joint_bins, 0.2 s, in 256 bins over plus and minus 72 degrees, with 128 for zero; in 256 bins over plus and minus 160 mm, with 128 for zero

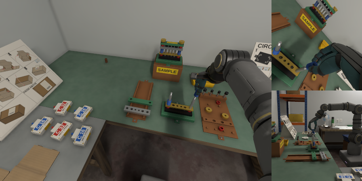R joints -16 -8 -15 102 -3 52 2, 468 13 969, -6 1 -100, 100 0 -6, 12, tips 13 26 106, 18 51 104, 4 51 102. Torso joints 368. Base. Camera 19 178 1345, 71 17 -69, 23 -97 0

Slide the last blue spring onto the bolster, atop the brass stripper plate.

128 130 128 127 128 130 128 0 128 128 128 128 128 128 128 128 128 128 128 128 128
